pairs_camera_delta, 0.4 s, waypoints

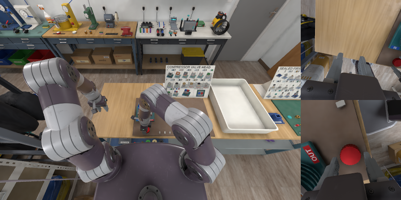R -38 222 847, 0 58 81, -16 80 -58, 60. L -318 63 743, 0 56 83, 100 -3 2, 37. Base. Head 0 55. Camera 861, 0 -57 -82

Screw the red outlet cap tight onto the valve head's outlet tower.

R: position x=-1 y=+5 z=+6 rotation rx=+0.4 ry=+0.1 rz=+0.0 | L: position x=+0 y=+0 z=+0 | base forward=+0 left=+0 turn_left=+0.0 | head pan=-0.1 tilt=+0.0
